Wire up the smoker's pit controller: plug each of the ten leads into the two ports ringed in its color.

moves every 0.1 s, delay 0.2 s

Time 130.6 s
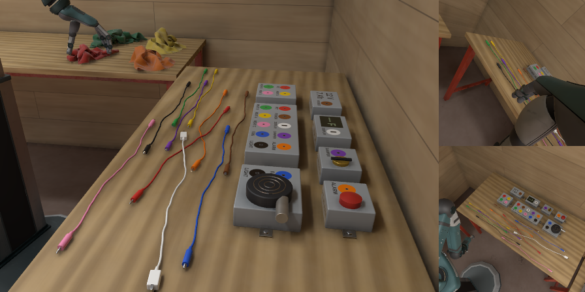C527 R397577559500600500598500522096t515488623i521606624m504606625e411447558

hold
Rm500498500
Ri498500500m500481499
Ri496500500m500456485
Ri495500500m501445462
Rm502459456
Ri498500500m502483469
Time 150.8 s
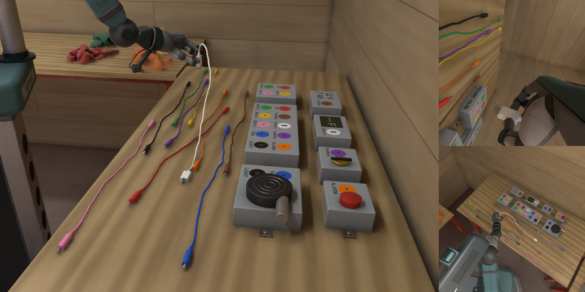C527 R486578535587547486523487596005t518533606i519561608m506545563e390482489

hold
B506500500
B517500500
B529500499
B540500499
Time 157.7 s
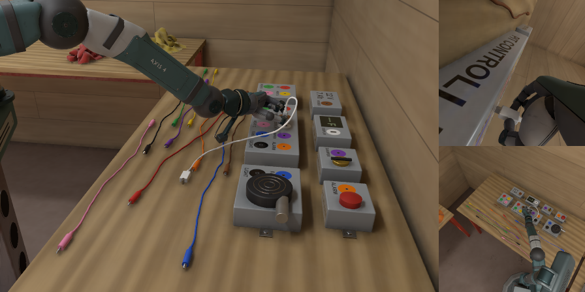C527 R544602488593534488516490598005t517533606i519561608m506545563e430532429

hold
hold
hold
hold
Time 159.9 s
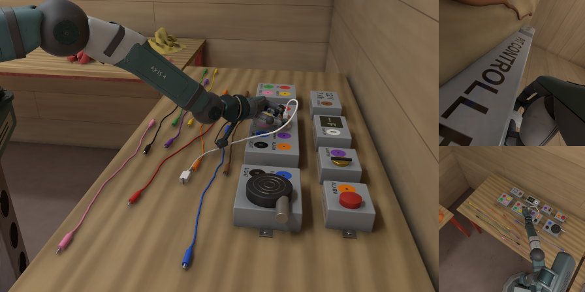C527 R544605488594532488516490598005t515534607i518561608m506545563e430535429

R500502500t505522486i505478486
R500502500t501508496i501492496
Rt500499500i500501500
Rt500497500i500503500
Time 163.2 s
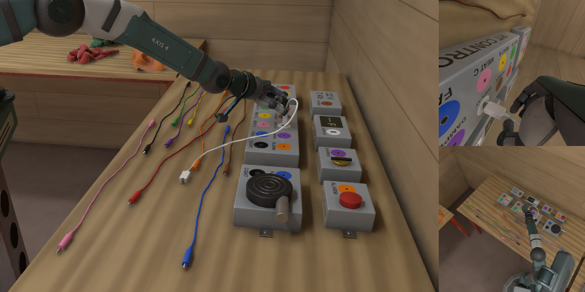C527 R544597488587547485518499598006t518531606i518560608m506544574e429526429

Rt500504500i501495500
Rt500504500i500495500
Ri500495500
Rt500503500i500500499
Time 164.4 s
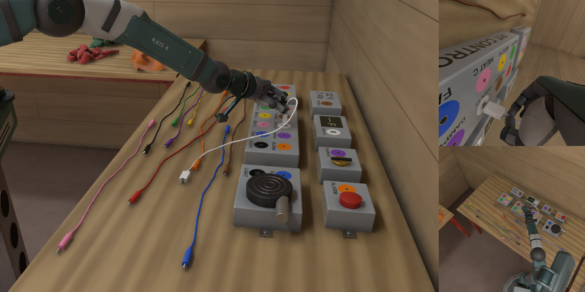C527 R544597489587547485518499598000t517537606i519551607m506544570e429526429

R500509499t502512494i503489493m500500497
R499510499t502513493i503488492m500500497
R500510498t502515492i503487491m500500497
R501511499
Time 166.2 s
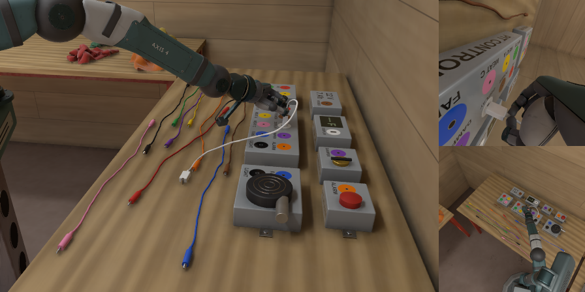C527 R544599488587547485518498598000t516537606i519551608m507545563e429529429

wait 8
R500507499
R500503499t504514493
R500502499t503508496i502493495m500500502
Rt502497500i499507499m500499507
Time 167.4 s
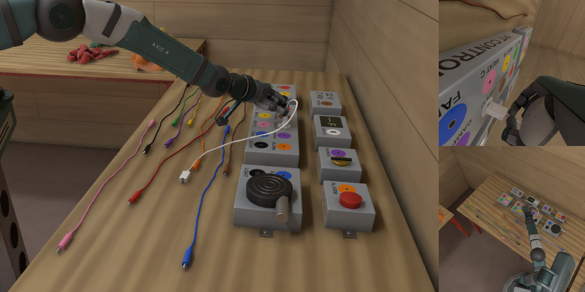C527 R544599488587547485518499598000t516537606i519551608m507545563e429529429

Rt501489502i498516500m500499506
R500502500t501488500i498517500m500499508
Rt500490501
Rt500496500i499504501m499500504
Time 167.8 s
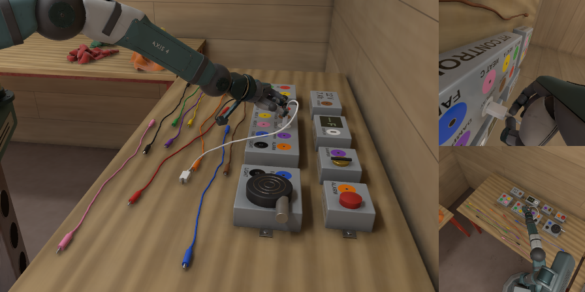C527 R544599488586548484518499598002t517534606i518558607m507544568e429528429

Rt500499500
Ri500499500m500500501
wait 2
R495496501
R489491502500499500500
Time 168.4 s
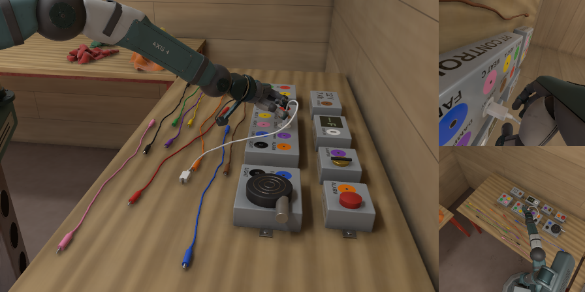C527 R544599488587548484518499598016t517525606i517568608m506543574e429528429

R483483503
R477478501500498500500
R469476494t500504499i500496499m500500499
R470481489t500501500i500499500m500501500
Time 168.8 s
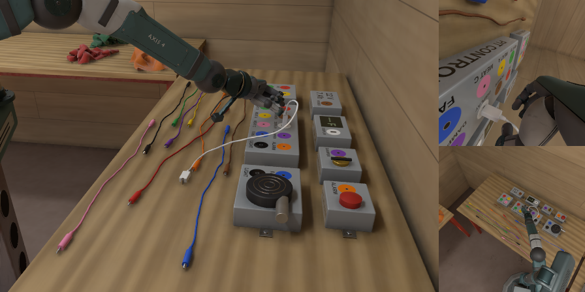C527 R540596489587548486517499599016t517525606i517568608m506543574e427521429

R483491492t501506498i501495498m500500499
R496498497t500500501i500501501m500500501
Rt500499501i500501501
hold
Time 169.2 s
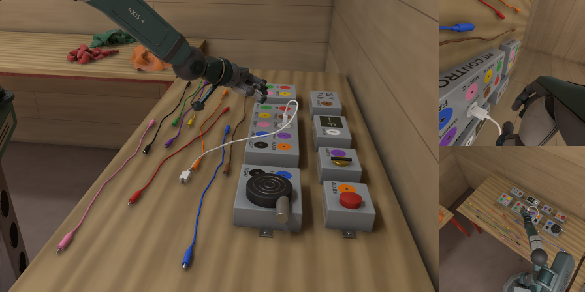C527 R530588486587547487515499599012t517528606i517566607m506544574e422506428

hold
hold
R502493491500501500500
R503485481500503500500
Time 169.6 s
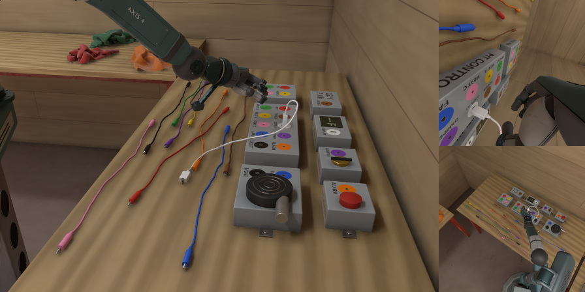C527 R530588486587548487515499599013t517527607i518567608m506543575e422506427

R504476469500504501500
R503474459501506502500
R497477447503509504500
R490482438504511506500
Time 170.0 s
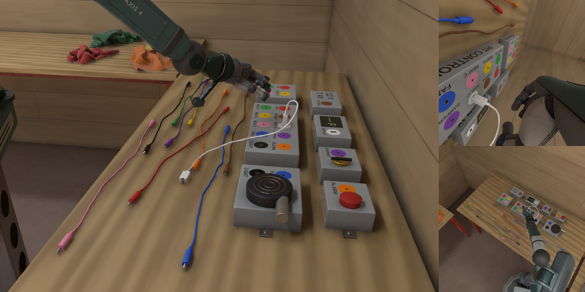C527 R531583479586548484519499598013t517527607i518567608m506543575e421501424

R484488433505512508500
R482492432506513509500
R481494431506514509500
R480495431506515509500
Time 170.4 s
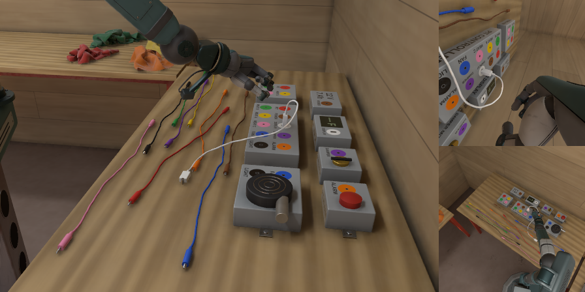C527 R527575455579556475533496594013t517527607i518567608m506543575e416487413

R478497432507516510500
R475500433508517510500
R471505435509518510500
R468508436510519511500
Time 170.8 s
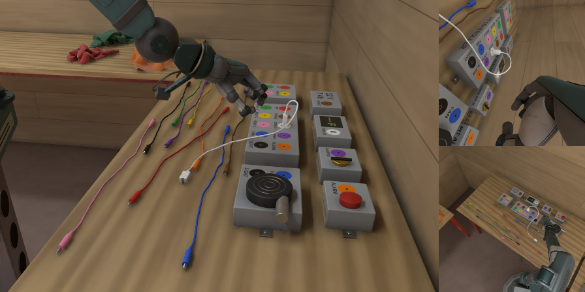C527 R518574427565568466553493585013t517527607i518567608m506543575e409476401

R466509437511521511500
R466509437511522511500
R466510436511523510500
R465510436511524509500
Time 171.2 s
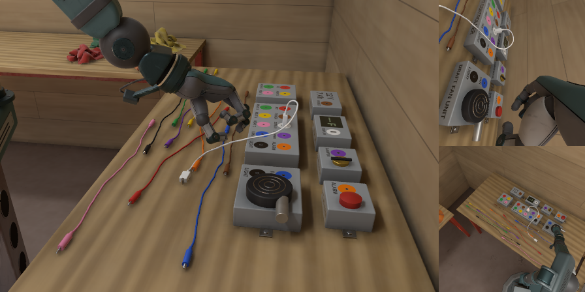C527 R504577401544582462574491566013t517527607i518567608m506543575e402470392

R465510437512525509500
R465510438512526509500
R469509443510524507500
R473508451508520506500
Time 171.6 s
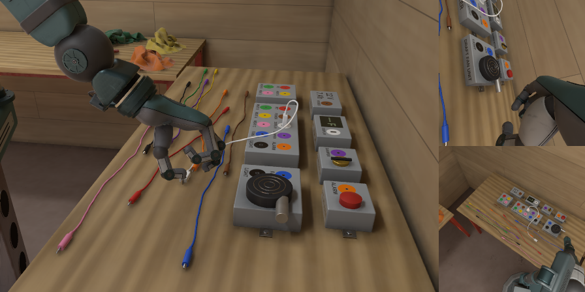C527 R489581376520592466593493536013t517527607i518567608m506543575e396466384

R479506462506516505500
R485504472504512503500
R492502484502506501500
R497501493
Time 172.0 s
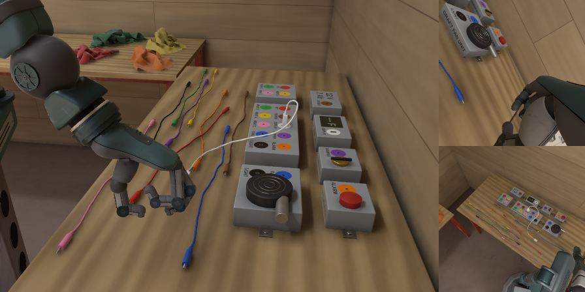C527 R477585357503597476600499507013t517527607i518567608m506543575e393465377

hold
hold
hold
hold
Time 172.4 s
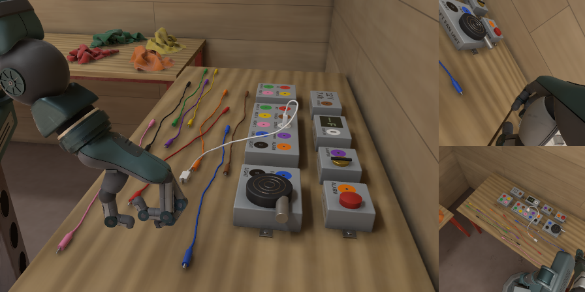C527 R475585353501597477600500502013t517527607i518567608m506543575e392465376

B498500500
B493500502
B485500504
B477500506
B469500508
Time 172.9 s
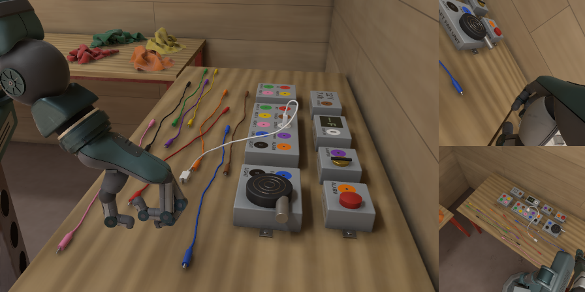C527 R475586354501597477600500502013t517527607i518567608m506543575e392465377

B462500511
B455499513
B449499514
B443499513
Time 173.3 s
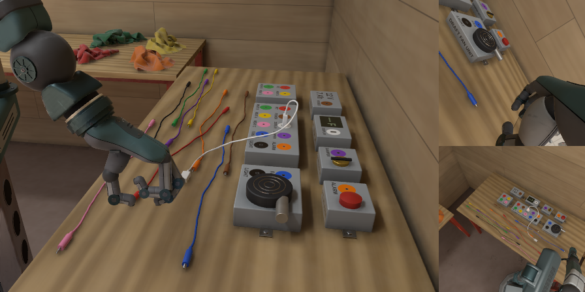C527 R472586369501597477600500504013t517527607i518567608m506543575e389465390

B439499514
B435499516
B432499517
B428499518
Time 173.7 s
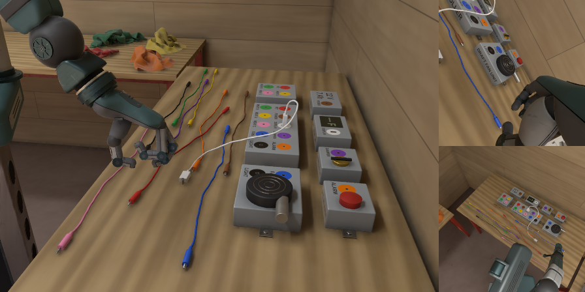C527 R467585396502597477600500508013t517527607i518567608m506543575e383465414

B427499519
B426499519
B426499519
B428499519
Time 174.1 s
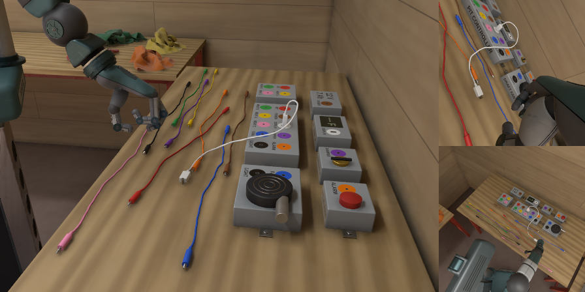C527 R459585431503597477599500513013t517527607i518567608m506543575e374465444

B430499518
B433499517
B436499516
B440499515
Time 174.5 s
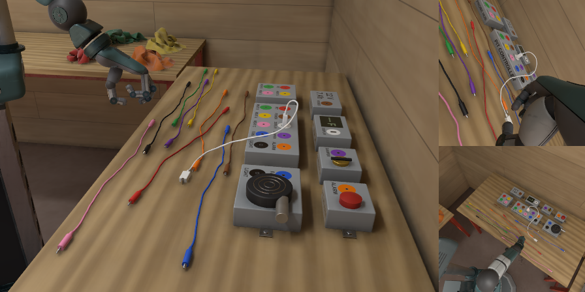C527 R448585467504597478598500519013t517527607i518567608m506543575e363465475

B446499514
B452499512
B458499510
B465499508
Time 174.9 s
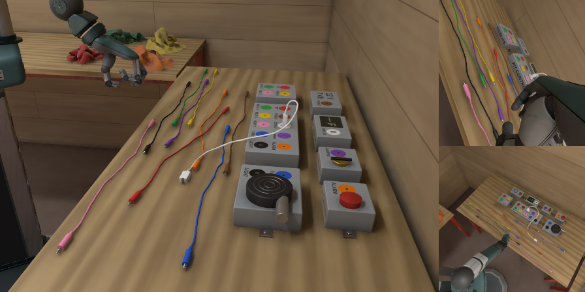C527 R438585496506597478597500523013t517527607i518567608m506543575e353465500

B473499506
B480500504
B488500502
hold
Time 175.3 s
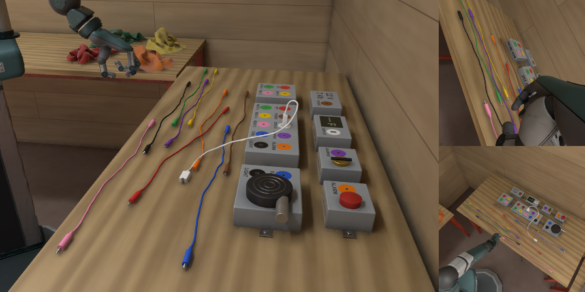C527 R431585513506597478597500526013t517527607i518567608m506543575e346465515

B500500505
B501500511
B500500518
B500500524
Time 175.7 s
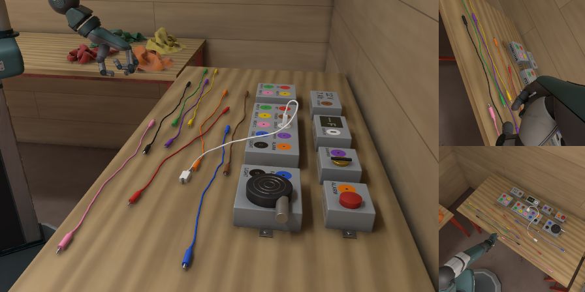C527 R430585516506597478596500527013t517527607i518567608m506543575e344465517

B500500529
R500500500 B500500535
B500500541
B500500547
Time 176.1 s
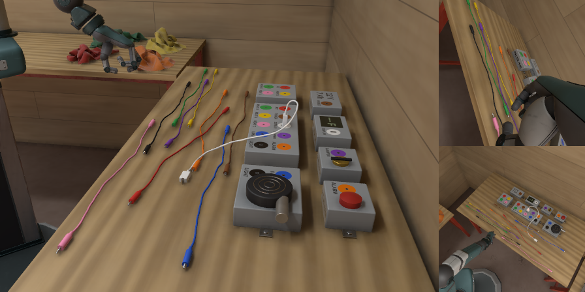C527 R431585524508597478594500533013t517527607i518567608m506543575e345465520

B500500552
B500500556
B500500561
R500499501 B500500566
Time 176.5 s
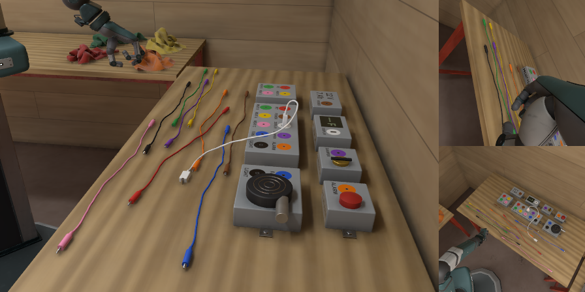C527 R431585542510597480589500545013t517527607i518567608m506543575e346465527

B500500570
B500500574
B500500577
B500500580
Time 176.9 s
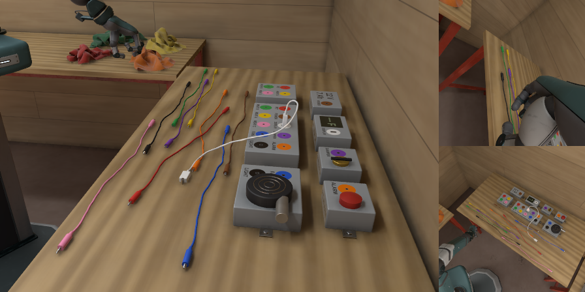C527 R426585567514597482579500561013t517527607i518567608m506543575e346465536

B500500582
R499500500 B500500585
B500500586
B500500587
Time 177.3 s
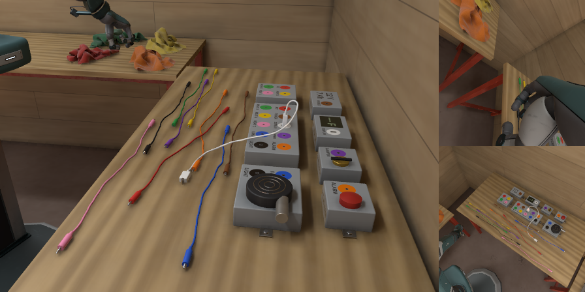C527 R414585595518597486563500578013t517527607i518567608m506543575e344465546

R500500500 B500500588
B500500588
B500500588
B500500587
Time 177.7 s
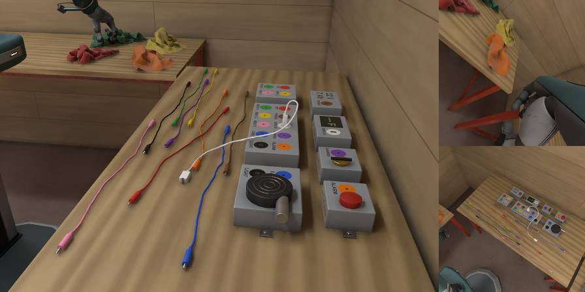C527 R394585622521597491541500591013t517527607i518567608m506543575e339465557

B500500586
B500499584
B500499583
B500499580
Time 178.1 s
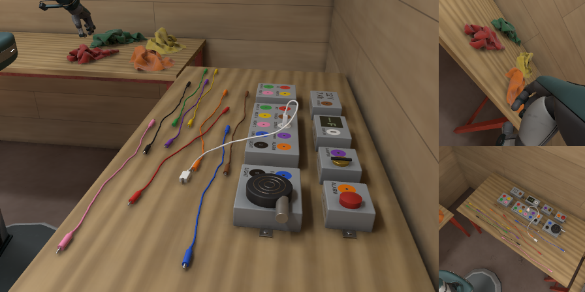C527 R368585644522597496516500599013t517527607i518567608m506543575e331465566

B500499576
B500499573
B500499569
B500499565
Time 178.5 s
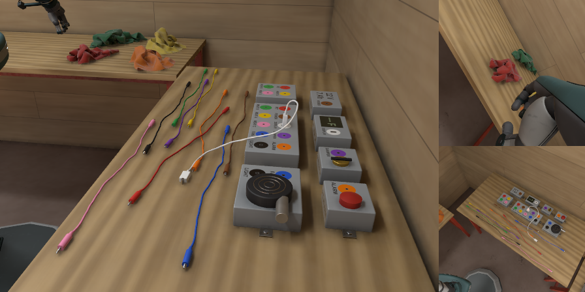C527 R340585657523597502492500600013t517527607i518567608m506543575e322465573

B501499561
B501499555
R501500500 B500499551
B500499545
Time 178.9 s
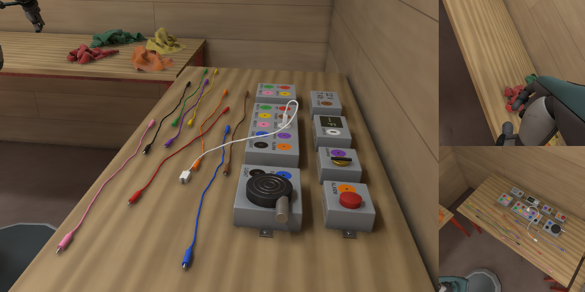C527 R315585662522597506473500596013t517527607i518567608m506543575e313465576

B500499540
B501499534
B500499528
B500499522
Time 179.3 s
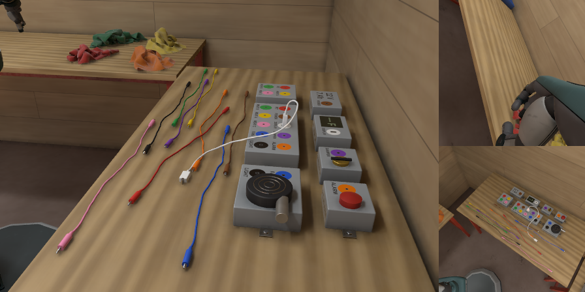C527 R296585663521597509460500592013t517527607i518567608m506543575e307465578

B500499515
R501500500 B501499509
R502500500
hold
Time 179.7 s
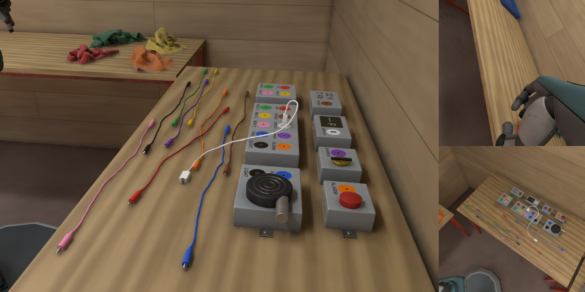C527 R287585662520597511454500589013t517527607i518567608m506543575e304465578

hold
R511501497500502500500t500501500i500499500 B500500500
R524502495500505500500
R538503491501508500500
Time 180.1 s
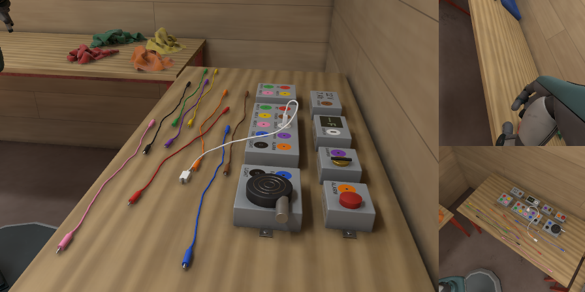C527 R287585662520597511454500589013t517527607i518567608m506543575e304465578

R549504489501511500500
R560505487500514500500
R568505485500516499500
R571505483501516499500
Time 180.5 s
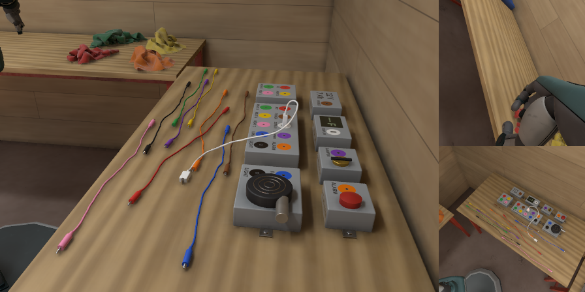C527 R301587659521597509464499593012t517528607i518566608m506543575e308464577

R571506482501517499500
R572506480500517499500
R572506479500518499500
R572506476500518499500
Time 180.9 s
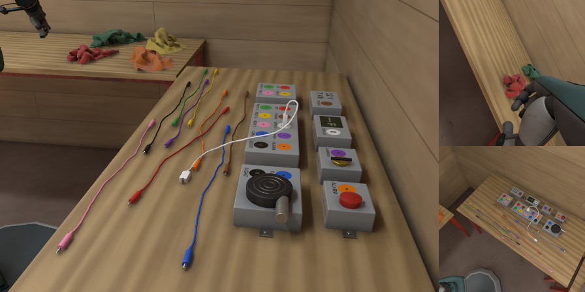C527 R329589653523597505487498599012t517528607i518566608m506543575e316463575

R571506473500517498500
R568506468500517498500
R565506463500518498500
R562507458500518499500
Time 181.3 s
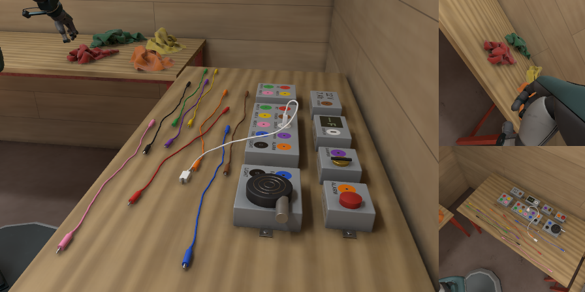C527 R357591643525597499512498599012t517528607i518566608m506543575e325464574

R561506456500518498500
R558506452500518498500
R555506448500518498500
R550507444499518499500
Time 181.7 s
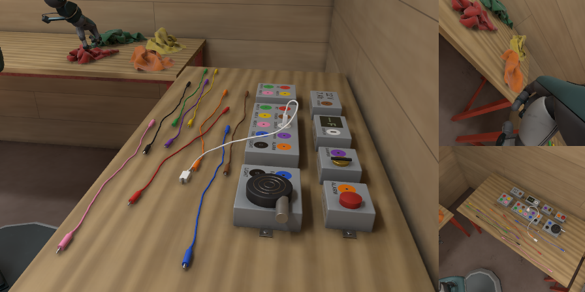C527 R382594628525597493537497593012t517528607i518566608m506543575e335465571

R545506440499517499500
R542506438499518498500
R539506436500518498500
R535507433499518499500
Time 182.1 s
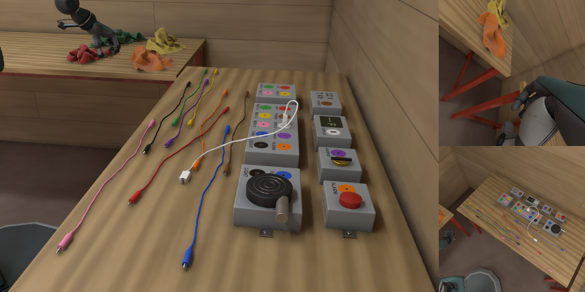C527 R402597606523596487559497581012t517528607i518566608m506543575e344467565

R529506431499518499500
R524506429499518499500
R520506428499518499500
R516506427499517499500
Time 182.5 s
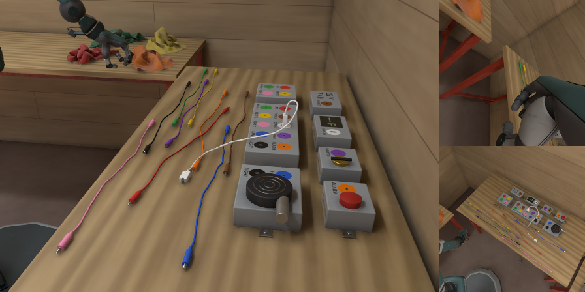C527 R416599580520596481578496563012t517528607i518566608m506543575e352468556

R511506426499518499500
R505507425499518499500
R501507425499518499500
R500506425498517499500
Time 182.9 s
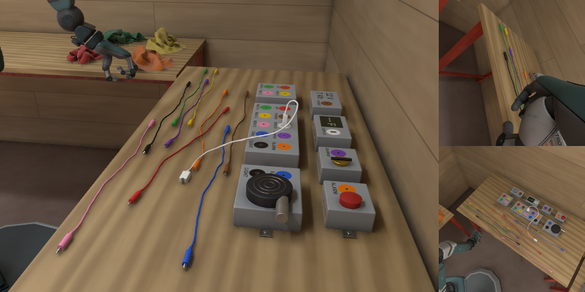C527 R422602551516596476591495541012t517528607i518566608m506543575e357470546

R503505426498517499500
R514505428499515500500
R526504431499514500500
R534503434499511500500
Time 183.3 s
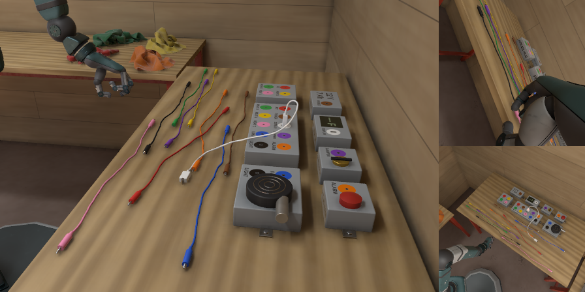C527 R423604522510596472598494517012t517528607i518566608m506543575e359472533

R538503436499510500500
R540502438499509499500
R540502438499508499500
R540502439499507499500
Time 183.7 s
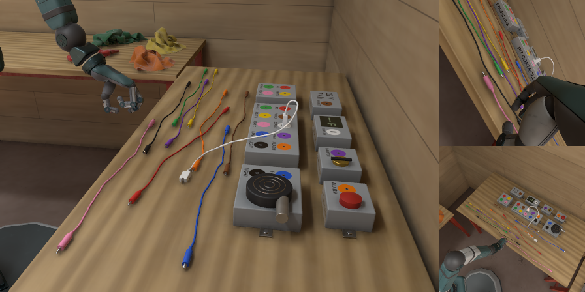C527 R436606495505595471600495500012t517528607i518566608m506543575e365479522

R540502440499506500500
R541502440499506500500
R540503441499505499500
R535503447499504499500
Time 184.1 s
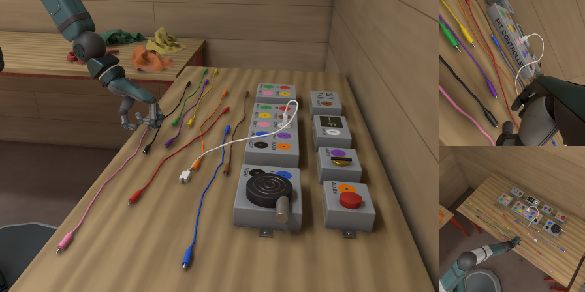C527 R453607470502595470599495490012t517528607i518566608m506543575e372490511

R530502456499504499500
R523500467
R516500477
R509500488499501499500
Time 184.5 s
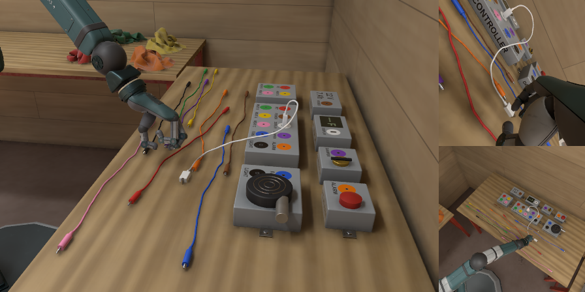C527 R468608448500595469598495483012t517528607i518566608m506543575e378506502

hold
hold
hold
R506505498499499500500
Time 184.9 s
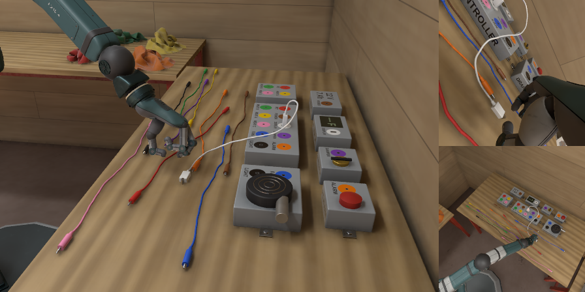C527 R472608442500595469598494481012t517528607i518566608m506543575e379513500

R512510497498498500500
R517516496498497501500
R518519495498497501500
R513520497498498500500
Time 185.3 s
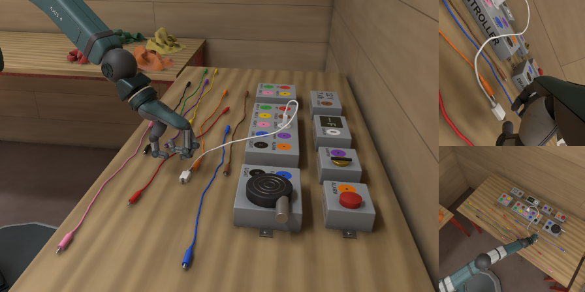C527 R475610441500595468598494483012t517528607i518566608m506543575e380516499

R507519499
R502515500
R500510500t500504500i500496500
R500504500t500502499i500497499m500500499
